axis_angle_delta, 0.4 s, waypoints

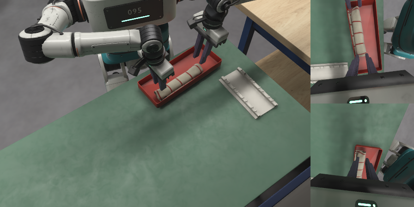R 350 31 950, -11 9 -99, -92 -40 6, 25. L 275 206 950, -1 -14 -99, -92 -39 7, 25. Camera 922 -88 1763, -52 9 -85, 24 97 -5

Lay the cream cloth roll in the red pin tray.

right position: 0.0 0.0 5.7; rotation: -0.69 0.72 0.09 0.1
left position: 0.0 0.0 5.6; rotation: 0.01 0.99 -0.11 0.2
